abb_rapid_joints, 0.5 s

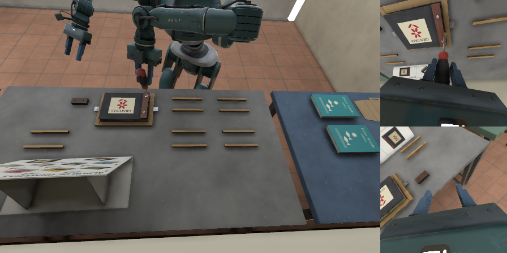R joints 80 91 -82 132 55 -56 -129, 451 -358 998, 70 0 -71, 1 -100 0, 60. L joints 123 22 -106 108 97 -81 94, 446 58 1070, 35 9 -93, -20 98 2, 33. Torso joints 379. Base. Camera 814 436 1583, -48 -21 -85, -51 86 7
T_ROB_R: MoveAbsJ [80.1,91.0,-82.1,131.7,55.5,-56.2,-128.9], vmax, fine, tool0;
T_ROB_R: g_MoveTo 59.9;
T_ROB_L: MoveAbsJ [123.4,21.8,-106.0,108.2,97.3,-81.1,94.1], vmax, fine, tool0;
T_ROB_L: g_MoveTo 32.7;
Set_torso [378.5];
Set_base [0.0,0.0,0.0];

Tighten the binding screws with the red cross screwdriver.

T_ROB_R: MoveAbsJ [80.2,90.9,-81.9,131.6,55.9,-56.5,-128.7], vmax, fine, tool0;
T_ROB_L: MoveAbsJ [126.2,14.6,-111.9,100.8,99.4,-88.6,117.8], vmax, fine, tool0;
T_ROB_L: g_MoveTo 0.2;
